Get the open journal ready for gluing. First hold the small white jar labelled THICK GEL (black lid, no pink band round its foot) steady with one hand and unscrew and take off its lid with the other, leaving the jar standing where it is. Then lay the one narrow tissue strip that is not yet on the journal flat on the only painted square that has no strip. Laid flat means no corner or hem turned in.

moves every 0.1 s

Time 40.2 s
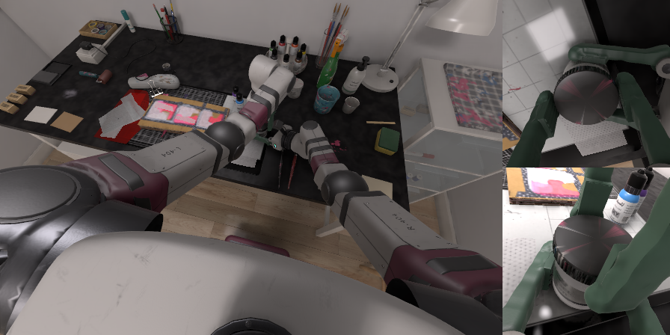C564 R503647368424533557560501580054e546591286 L505638366500600500593500464061e483582309

hold
hold
hold
L501500500500477500500
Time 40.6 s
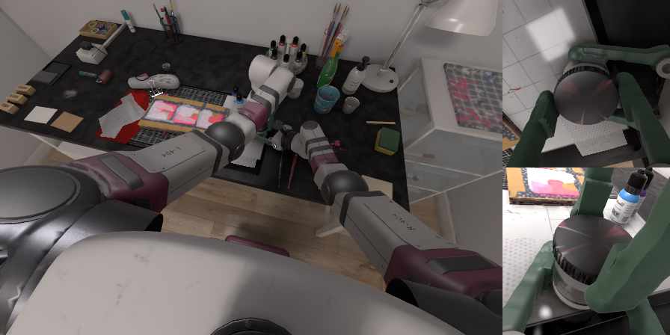C564 R503647368424533557560501580054e546591286 L505638366500600500593500464061e483582309

L501500500500454500500
L500500501501444500500
L500501500501443500500
L500501499500444500500
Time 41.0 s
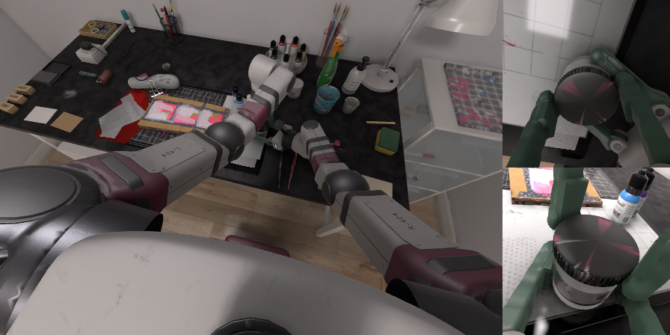C564 R503646367424532556560501580054e546591286 L505638366500600500593500537060e483582309

L501500499500445500500
L501500499500446500500
L501500499500446500500
L501500500500446500500
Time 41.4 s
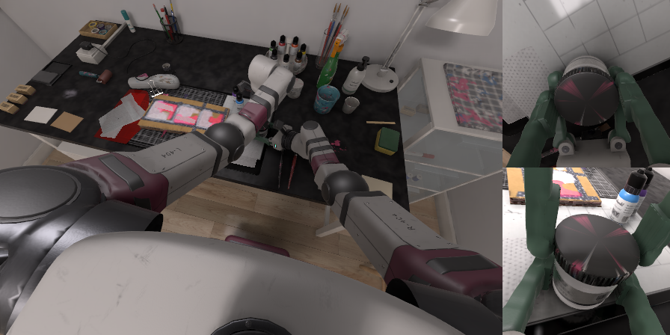C564 R503647367424532557560501580054e546591286 L505638366500600500536500593060e483582309

L501500500500446500500
L502500500500446500500
L502500500500446500500
L501500500500446500500
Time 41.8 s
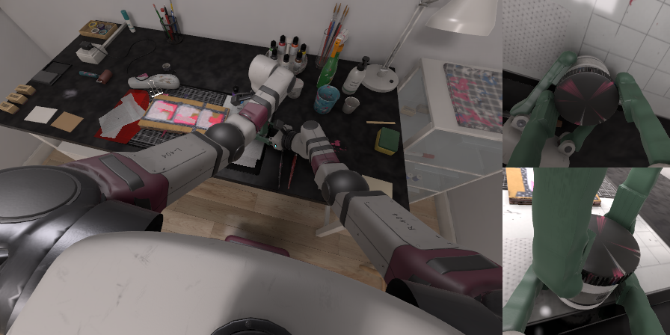C564 R503647368424533557560501580054e546591286 L505638366500600500456500590060e483582309

L501500500500446499500
L501500500500446499500
L501500501500446500500
L501500501500446500500
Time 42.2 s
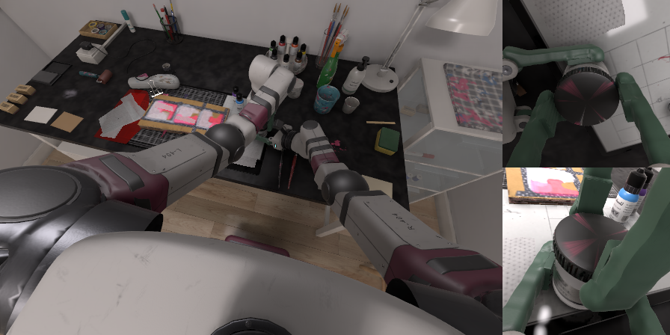C564 R503647368425533557560501580054e546591286 L505638365500600500404499529060e483582309

L500500501500446499500
L500500501500445499500
L500500501500446500500
L500500501500446500500
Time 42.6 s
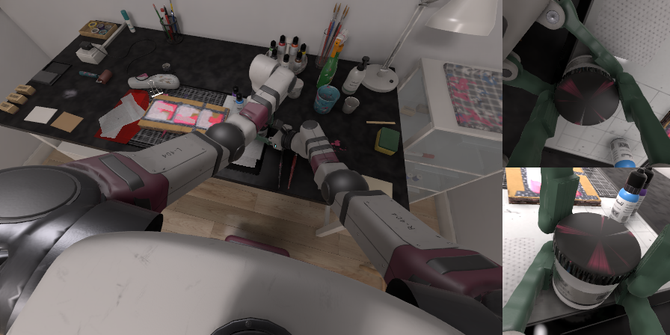C564 R503647368425533557560501580054e546591286 L505638366500600500409500459060e483582309

L500500500500446499500
L500499500500446499500
L500499500500446500500
L500499500500446500500
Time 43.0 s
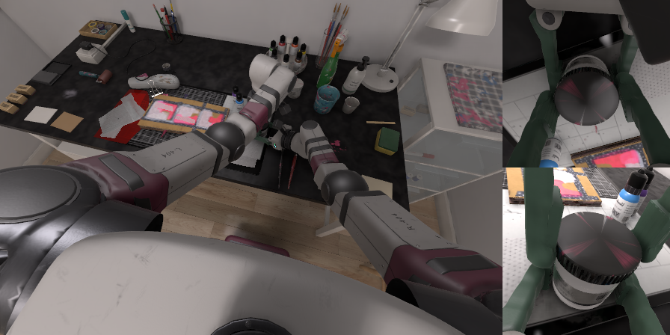C564 R503647368424533557560501580054e546591286 L506637366500600500478500402060e483582309

L499500500500446500500
L499500500500447500500
L500499500500451500500
L500498499500469500500
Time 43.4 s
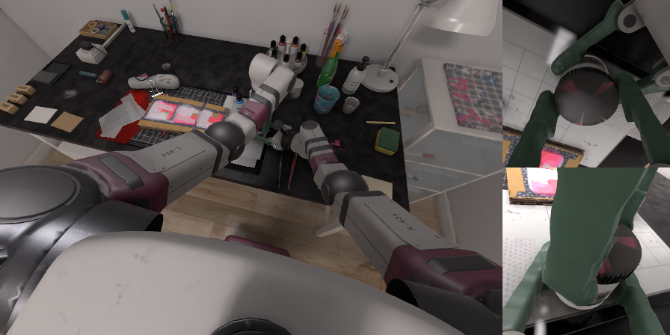C564 R503647368424533557560501580054e546591286 L505637366500600500555500417060e483581309

L500497499
L500497500500499500500
hold
L500500500
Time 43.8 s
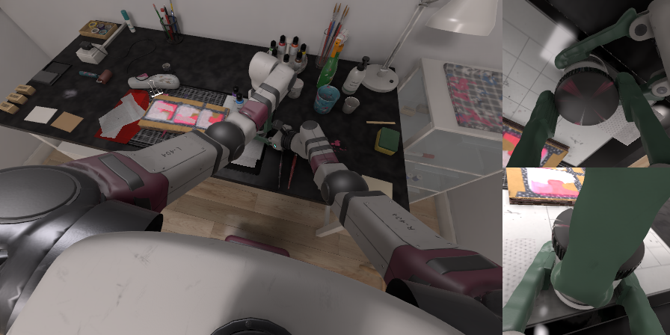C564 R503647368424533557560501580054e546591286 L505636366500600500562500422060e483582309

hold
L500499500
L500491500
L499484500
L497483501500503500500
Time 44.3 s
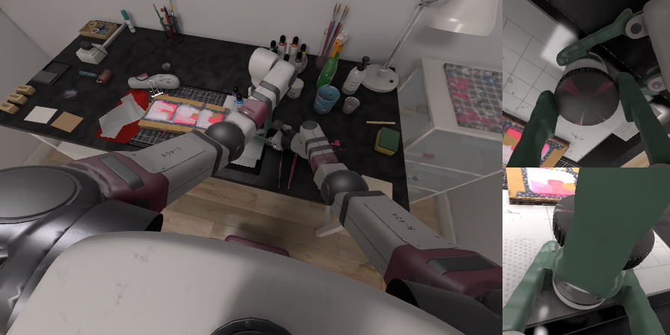C564 R503647368424533557560501580054e546591286 L505633366500600500562500422060e483582309

R500499500 L493487502500508500500
R503493500 L489493503500512500500
R508486499500502500500 L486499503500515500500
R523488498501507500500 L485501503500517500500
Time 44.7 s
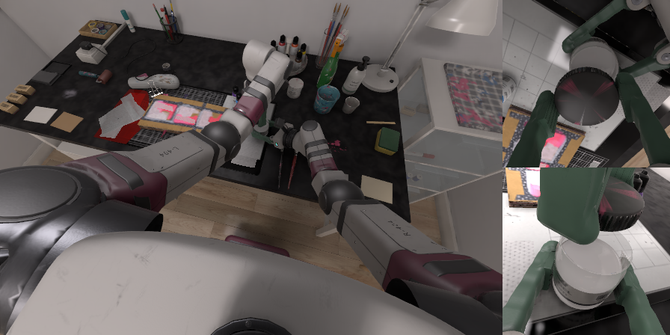C564 R504644367425533557561501579054e545597280 L501629367500600500548500412060e480583310

R538493498501512500500 L485500504500518500500
R548497497501515500500 L485500504500518500500
R552499497501516500500 L485501504500518500500
R552500498501516501500 L484502505500518500500
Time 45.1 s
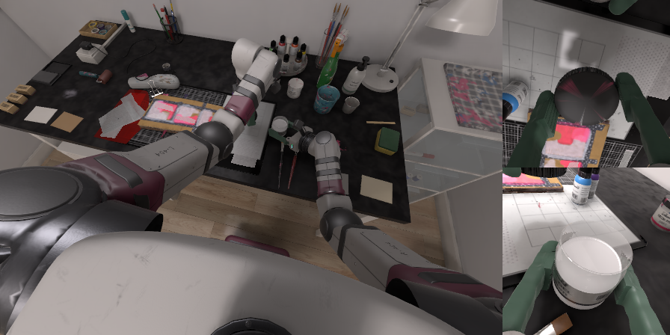C564 R524642366439533572576500565054e548606268 L494629369500600500522500402060e476584311

R552500498501516500500 L484501505500518500500
R553500497500516500500 L484501504500517500500
R553500497500516500500 L485503503500517500500
R552500497501516500500 L488511503500514500500
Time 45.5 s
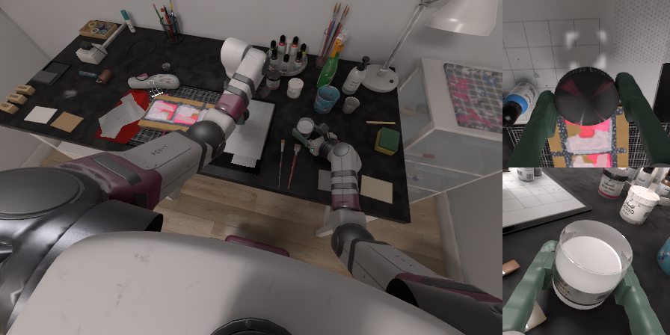C564 R545642365455533583588501548054e555610260 L488630370500600500498500400060e472585312

R552500497501516500500 L492519502500510500500
R553500497500516500500 L495525501501505500500
R553500497500516499500 L498527501501502500500
R553499497500516499500 L500526500
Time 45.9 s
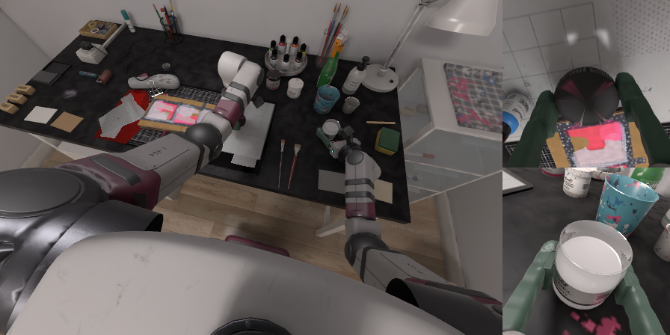C564 R571642364479533592597500522054e562611256 L485641371500600500485500401060e470586312

R552500496500516500500 L500525500
R551501496500516500500 L500519500
R548501497500515499500 L501511500
R535506498500511499500 L501505500
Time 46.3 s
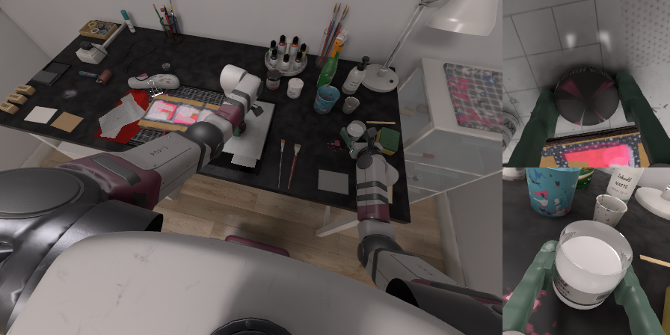C564 R594642362500533595600500500054e568609255 L485649371500600500484500401060e471586312

R521513498500507499500 L500501500500500500516
R510515499500504500500
R503512500
R500507501
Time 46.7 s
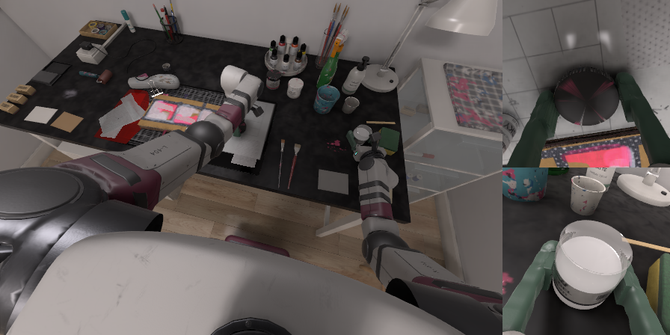C564 R599647362507532594600500493054e570608257 L485650371500600500484500401060e471585312

R499502501500500500525
hold
hold
hold
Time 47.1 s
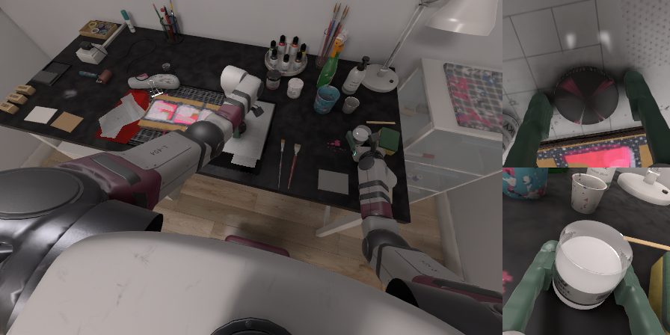C564 R599648362507532594600500493054e570608258 L485650371500600500484500401076e471585312

hold
hold
hold
hold
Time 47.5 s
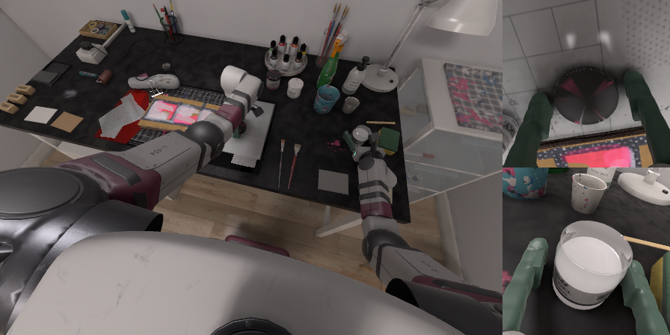C564 R599648362507532594600500493079e570608258 L485650371500600500484500401076e471585312

hold
hold
R500499500 L500499499
R500493500e500493500 L500493499e500493499
R500484499e500484500 L500484500e500484500
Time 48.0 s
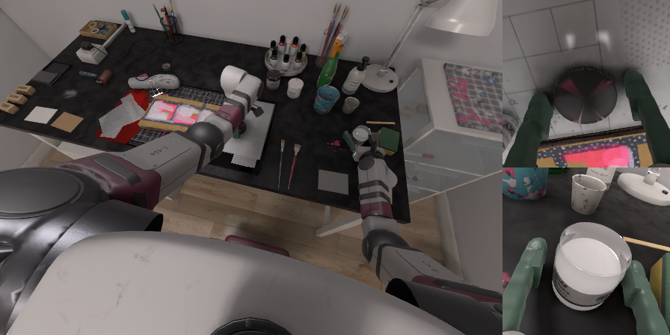C564 R599648362507532594600500493079e570608258 L485650371500600500484500401076e471586312

R500478499e499480499 L500478500e500479500
R500477499e499480499 L499477500e500480500
R499478500e499480500 L499478500e500481500
R499484500e500479502 L500484500e501480500
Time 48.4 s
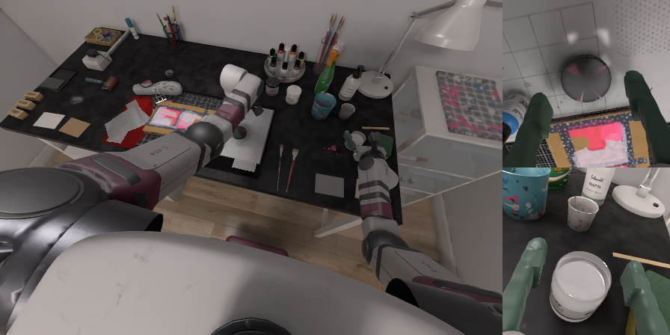C564 R599647362507532594600500493079e570608257 L485649371500600500484500401076e471586312

R500493500e501487502 L500493500e501487500
hold
hold
hold
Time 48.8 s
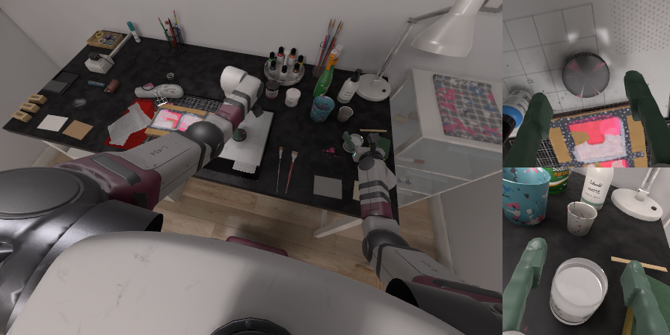C564 R599648362507532594600500493079e570608258 L485650371500600500484500401076e471585312

R500499500
R500499499 L499500499500500500466
R499497492 L497499498501503500500
R499494483 L493499496501507500500
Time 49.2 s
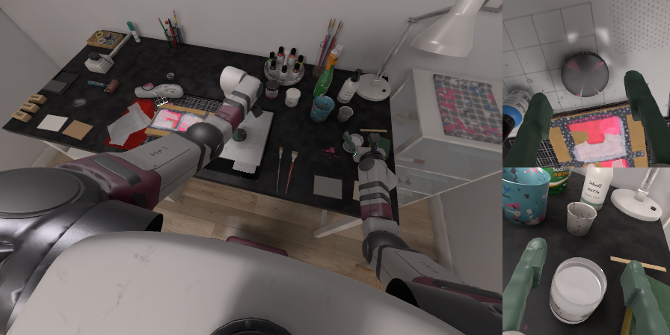C564 R599648360507532594600500493079e569609256 L484650371500600500483500402076e471587311

R497491475 L486499491501513499500
R497488469 L479499487501518499500
R497489471 L472499484501523499500
R498492478 L467499481502529499500
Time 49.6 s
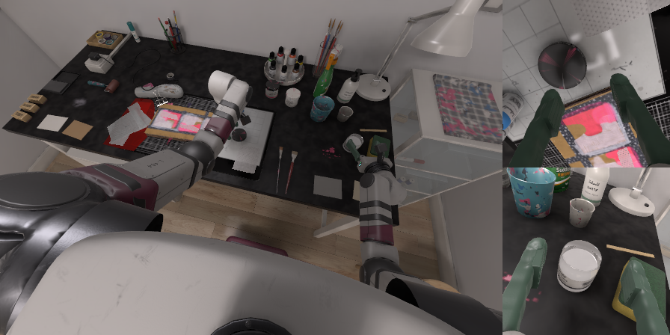C564 R598643349507533594600500493079e567613242 L475649366502600502457503410046e463596305

R498496489 L462499478502535499500
R499498497 L457499476502540500500
L456499475502542501500
R500500500 L458499476502542503500
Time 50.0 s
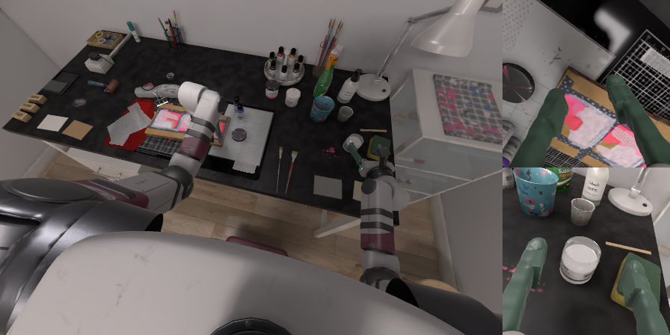C564 R598642345507532594600500493079e567614239 L457649355504600505414506449042e449606293

L462499479502539504500
L467499482501534504500
L474499485501527503500
L480500488501521502500
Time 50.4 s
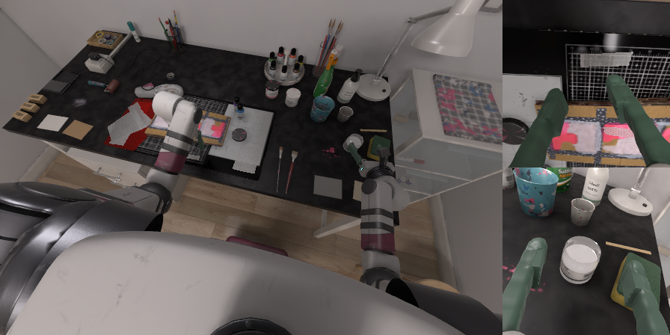C564 R598642345507532594600500493079e567614239 L444648348502600506400502494042e437609285

L485500492500515502500
L490500495500510501500
L495500497500505500500
L499500499
